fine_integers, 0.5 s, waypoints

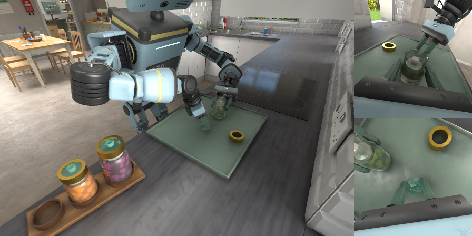R 458 -126 942, 31 34 -89, 72 -69 -2, 36. L 460 -6 967, 22 -94 -26, -97 -23 0, 59. Base. Camera 742 -659 1381, -53 63 -57, 78 63 -2
45824,-12621,94203,-26458,-11222,-6304,3642,46027,-637,96702,15860,-12658,12201,5881,0,0,0

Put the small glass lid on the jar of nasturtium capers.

45824,-12628,94220,-26453,-11223,-6303,1842,46039,-650,96675,15870,-12678,12196,5299,-1,2,1
